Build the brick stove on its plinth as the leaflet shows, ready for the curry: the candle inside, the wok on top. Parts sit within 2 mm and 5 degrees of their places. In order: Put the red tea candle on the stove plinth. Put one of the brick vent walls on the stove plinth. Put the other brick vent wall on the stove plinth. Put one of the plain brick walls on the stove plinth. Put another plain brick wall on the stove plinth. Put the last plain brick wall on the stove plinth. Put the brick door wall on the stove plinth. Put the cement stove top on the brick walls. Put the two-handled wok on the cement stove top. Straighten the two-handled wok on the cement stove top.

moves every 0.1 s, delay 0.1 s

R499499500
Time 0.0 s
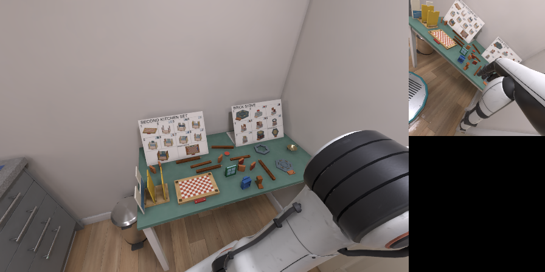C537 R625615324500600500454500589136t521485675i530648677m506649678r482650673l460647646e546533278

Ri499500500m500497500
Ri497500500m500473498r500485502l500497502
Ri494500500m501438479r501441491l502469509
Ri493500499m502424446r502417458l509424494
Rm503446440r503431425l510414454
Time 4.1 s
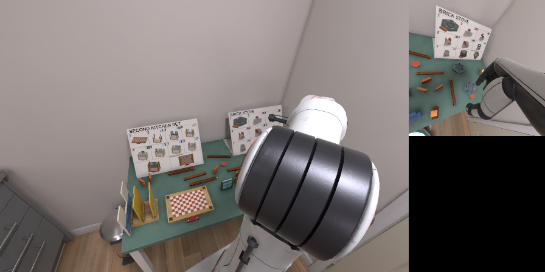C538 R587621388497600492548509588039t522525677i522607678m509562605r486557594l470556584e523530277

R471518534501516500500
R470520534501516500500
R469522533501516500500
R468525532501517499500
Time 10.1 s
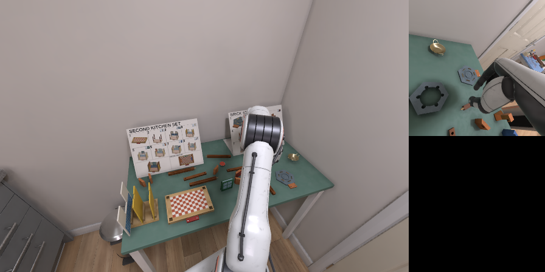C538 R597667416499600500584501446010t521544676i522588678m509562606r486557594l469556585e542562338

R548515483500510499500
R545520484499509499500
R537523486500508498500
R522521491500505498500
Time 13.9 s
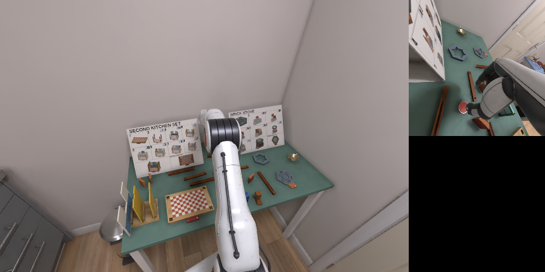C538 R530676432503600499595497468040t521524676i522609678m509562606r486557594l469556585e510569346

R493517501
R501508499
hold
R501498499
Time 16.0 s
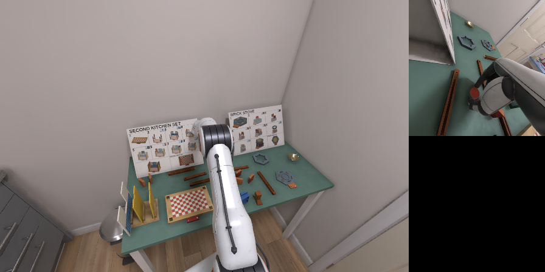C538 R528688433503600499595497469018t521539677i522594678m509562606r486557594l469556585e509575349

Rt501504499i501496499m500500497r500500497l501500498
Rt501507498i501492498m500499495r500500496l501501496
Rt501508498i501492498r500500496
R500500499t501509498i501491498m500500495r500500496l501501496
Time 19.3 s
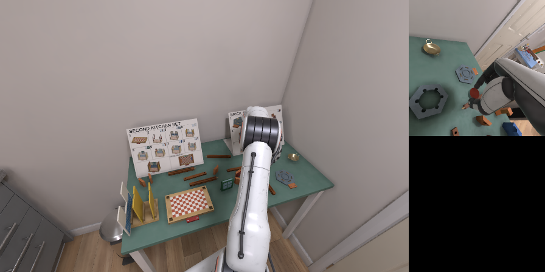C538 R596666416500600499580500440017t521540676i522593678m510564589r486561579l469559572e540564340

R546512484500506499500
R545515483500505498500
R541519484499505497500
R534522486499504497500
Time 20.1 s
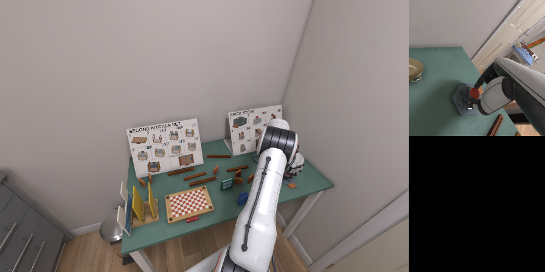C538 R622681407502600498574497432017t521540676i522593678m510564589r486561579l469559572e553574342

hold
hold
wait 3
R499498499
hold
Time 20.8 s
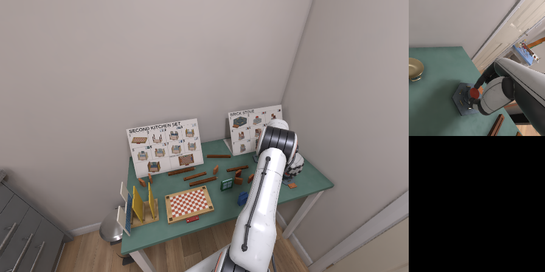C538 R622681407502600498574497432017t521540676i522593678m510564589r486561579l469559572e553573342

hold
hold
R499506500500501500500
R498511500
R498511500
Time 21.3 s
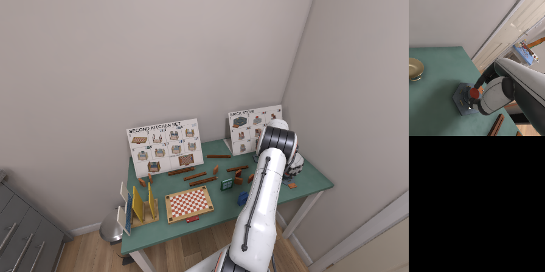C538 R621683408502600498573497432017t521540676i522593678m510564589r486561579l469559572e553575343

R499507499
R500505499
R500504498
hold
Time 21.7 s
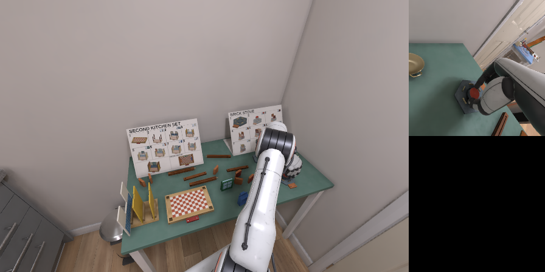C538 R621686408502600498573497432017t521540676i522593678m510564589r486561579l469559572e554577344

R500500499
hold
hold
Rt501506499i501493499
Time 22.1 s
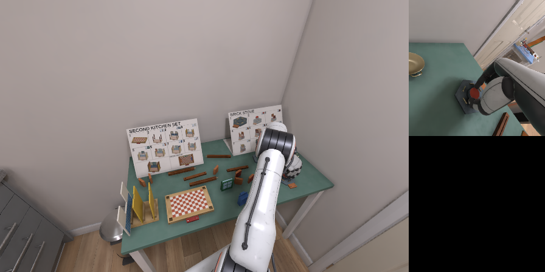C538 R622687408502600498573497432018t521540676i522594678m510564589r486561579l469559572e554577344

Rt500502500i500498500
Rt500499500i500501500
Rt500499500i500501500
Rt500498500i500502500
Rt500497500i500502500
Rt500494500i500505499m500499502r500499502l500499502
Rt501492501i500504500m500499508r500496504
Rt501492501m500497511r500497509l501497507
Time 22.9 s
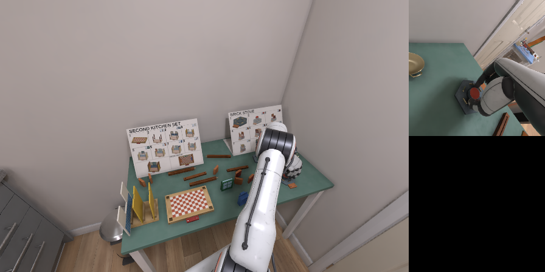C538 R622687408502600498573497432023t521536676i522599678m510563592r486559581l468558573e554577344

Rt501492501m499498510r500499506l501499504
Rt500493501m499500507r500500504l501498508
Rm500500503r500500503l501499506
Rt500495501m500501503
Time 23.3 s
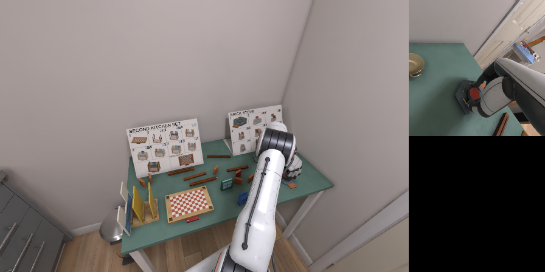C538 R622687408502600498573497432028t521532677i522600678m509561603r486557589l469556582e554577344

Rr500500503l501500502
Rt500496500r500500503
R498499499t500497500i499500500m500500501r500500503
R498493499t500498500l500500501
R498483499
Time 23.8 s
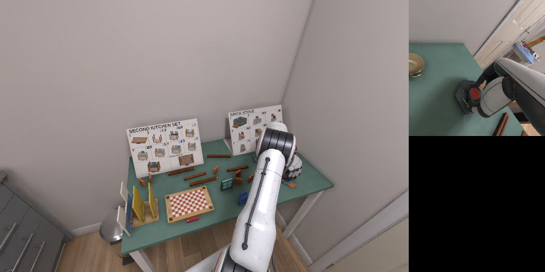C538 R621686408502600498573497432031t521529677i522601678m509562605r486557593l470556584e553576344

R493470498t500503500
R485461497501501501500t500504500
R471464496501502502500
R459473494501502502500
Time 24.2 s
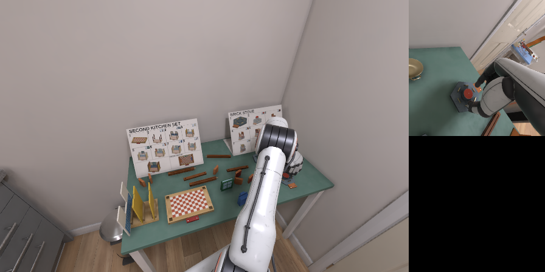C538 R617673407502600499572498431028t522532677i521601678m509561605r486557593l470556585e549566339

R451483493
R449489493500502501500
R448493492499502501500
R448495492499502501500
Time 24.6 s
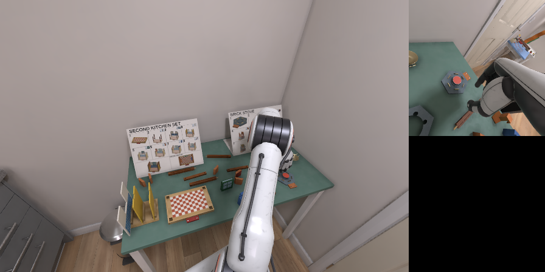C538 R596666405501600501571500429027t522533677i521601678m509561605r486557593l470556585e539557334

R447497491
R448500490499502501500
R453507491
R461514493500501501500
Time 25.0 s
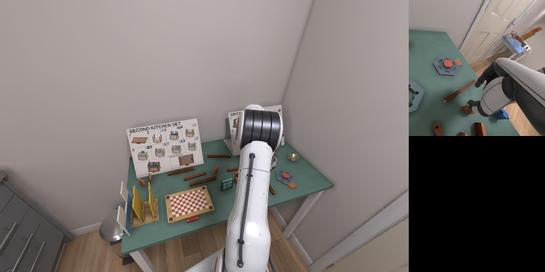C538 R573666401501600500569500427027t521533677i521601678m509561605r486557593l470556585e530552332

R476517495
R492515497
R499510499
hold
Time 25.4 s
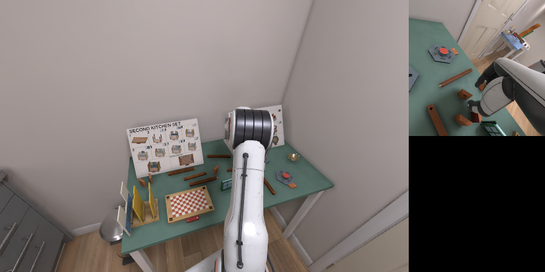C538 R565673399500600500568500427027t521533677i521601678m509561605r486557593l470556585e528554333

R500499499500500500500
hold
R500500499
R500508499
R501515499
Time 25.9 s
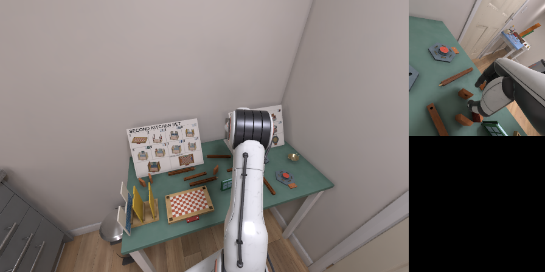C538 R565674399500600500568500427027t521533677i521601678m509561605r486557593l470556585e528554334

R501515500
R500510500
R499507499
R499505498
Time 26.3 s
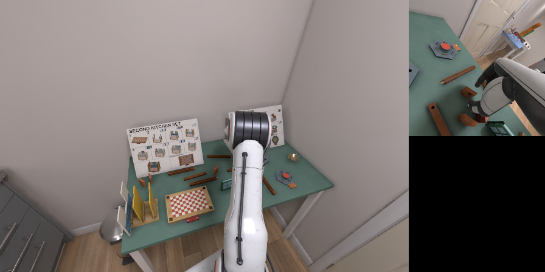C538 R565680400500600500568500427027t521533677i521601678m509561605r486557593l470556585e529557336

R500502499
R500500499
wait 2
Rt500505500i500493500
hold
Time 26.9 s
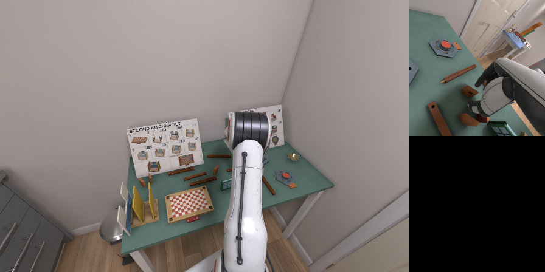C538 R565681399500600500568500427027t521533677i521601678m509561605r486557593l470556585e529557337

Rt500505500i500493500
Rt500504500i500493500
Rt499504500i500493500
Rt500504500i501493500
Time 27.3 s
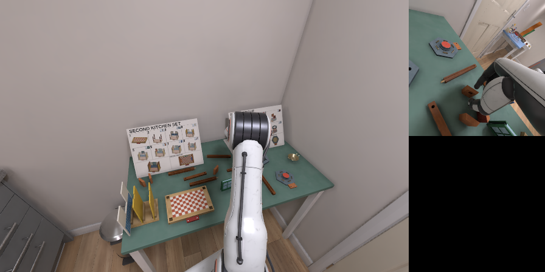C538 R565681399500600500568500427016t522539677i522591679m509561605r486557593l470556585e529557337

Rt500505500i501493500
Rt500505500i501493500
Rt500505500i501493500
Rt500505500i501493500
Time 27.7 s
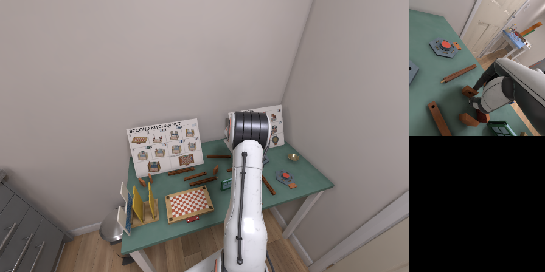C538 R565681399500600500568500427006t521545677i523582679m509562605r486557593l470556585e529557337

Rt500505500i501493500
Rt500505500i500494499
Rt500504499i500494498l501500499
Rt501510497i502489496m500500496r500500497l501500497
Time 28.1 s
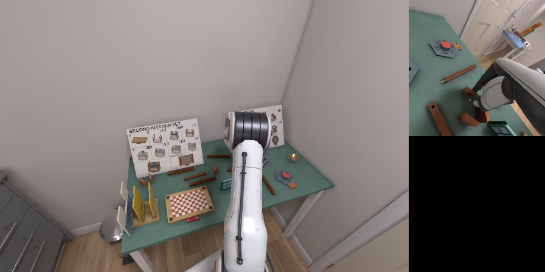C538 R565681400500600500568500427000t521548678i523578679m509562605r486557593l470556585e529557337

Rt502515495i503484494r500500496l501500496
Rt502516495i503484494m500500495r500500496
Rt501516495i502482494m500500495r500500496l501501496
R500495499r500500496
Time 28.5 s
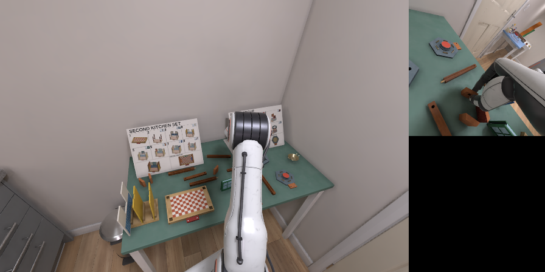C538 R565681399500600500568500427000t522550677i524577679m509562600r486557589l470556581e529557337

R500488499i503482494m500500496r500501496l501501497
R504477499500499500500m500500496r499501496l500501497
R510465499500497500500
R521461500500495500500m500500496r499501496l500501497
